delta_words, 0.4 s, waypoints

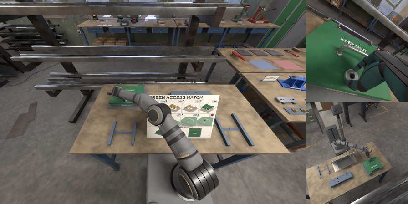R -221 607 565, -18 98 6, 34 0 94, 14, tips 12 20 104, 13 57 105, 6 36 56. Base. Head 0 49. Camera 677, 0 75 66, 100 0 0

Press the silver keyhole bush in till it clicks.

R up 4 near 1 tipaway 0 close 14t502517495i503482495m500501500 B500500500 E499500
